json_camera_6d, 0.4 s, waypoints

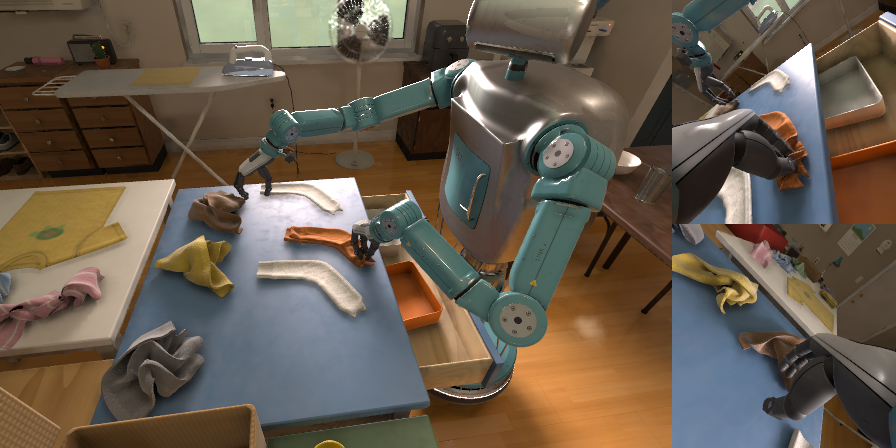R -238 -91 1061, 0 78 63, -98 13 -16, 45, tips 15 17 124, 21 77 125, 4 77 125. L 77 78 939, -3 76 65, 63 52 -58, 0, tips 15 -38 125, 21 -51 126, 3 -47 125. Base. Camera 785, 1 -78 -63
{"right": {"position": [-0.238, -0.091, 1.061], "rotation": [0.207, 0.612, -0.763, -0.978, 0.127, -0.164], "gripper": 0.045, "thumb": [0.015, 0.017, 0.124], "index": [0.021, 0.077, 0.125], "middle": [0.004, 0.077, 0.125]}, "left": {"position": [0.077, 0.078, 0.939], "rotation": [0.776, -0.394, 0.492, 0.630, 0.516, -0.581], "gripper": 0.000, "thumb": [0.015, -0.038, 0.125], "index": [0.021, -0.051, 0.126], "middle": [0.003, -0.047, 0.125]}, "base": [0.000, 0.000, 0.000]}

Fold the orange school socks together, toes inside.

{"right": {"position": [-0.238, -0.090, 1.060], "rotation": [0.207, 0.612, -0.763, -0.978, 0.127, -0.164], "gripper": 0.045, "thumb": [0.015, 0.017, 0.124], "index": [0.021, 0.077, 0.125], "middle": [0.004, 0.076, 0.125]}, "left": {"position": [0.077, 0.077, 0.938], "rotation": [0.768, -0.397, 0.502, 0.639, 0.511, -0.575], "gripper": 0.000, "thumb": [0.021, -0.080, 0.101], "index": [0.018, -0.025, 0.111], "middle": [0.006, -0.033, 0.116]}, "base": [0.000, 0.000, 0.000]}
